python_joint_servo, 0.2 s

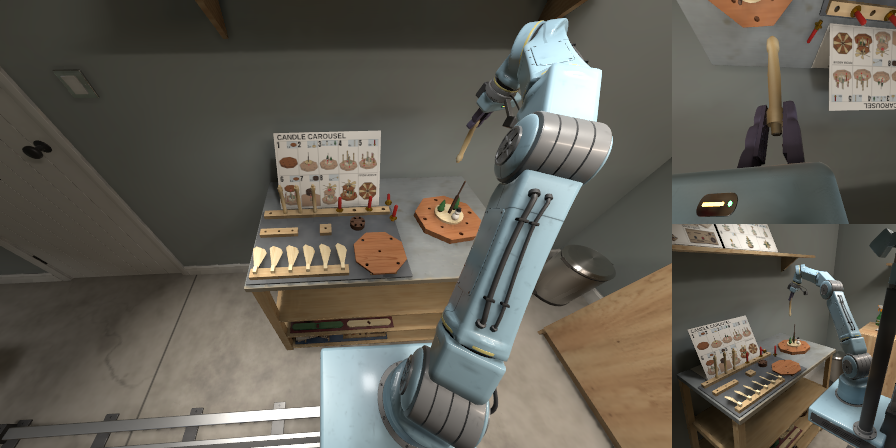R joints 30 35 8 48 -21 99 -73, 644 -238 388, 32 12 -94, -32 95 1, 16. Torso joints 494. Base. Camera 19 181 661, 68 -3 -73, -5 -100 0
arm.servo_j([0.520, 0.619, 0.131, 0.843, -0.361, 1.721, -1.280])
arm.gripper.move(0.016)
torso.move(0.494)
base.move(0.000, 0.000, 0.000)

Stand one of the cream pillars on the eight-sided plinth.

arm.servo_j([0.577, 0.734, 0.118, 0.689, -0.388, 1.787, -1.363])
arm.gripper.move(0.000)
